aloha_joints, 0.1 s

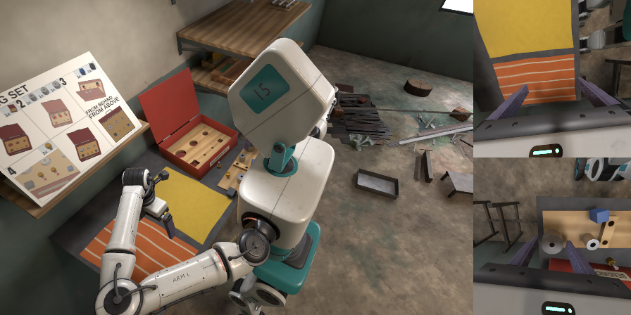R joints 81 94 -97 122 -104 69 -141, 347 -431 46, 14 -1 -99, 13 99 0, 74. L joints 110 58 -97 117 -76 95 -31, 390 249 212, 0 0 -100, -100 0 0, 128. Torso joints 378. Base. Camera -41 510 1039, 30 -60 -74, -88 -47 3
[1.929, 1.017, -1.695, 2.046, -1.322, 1.649, -0.544, 1.00, 1.408, 1.641, -1.701, 2.135, -1.811, 1.200, -2.469, 0.58, 0.378, 0.000, 0.000, 0.000]

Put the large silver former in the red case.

[1.929, 1.017, -1.695, 2.046, -1.322, 1.649, -0.544, 1.00, 1.407, 1.642, -1.701, 2.140, -1.818, 1.200, -2.464, 0.26, 0.378, 0.000, 0.000, 0.000]
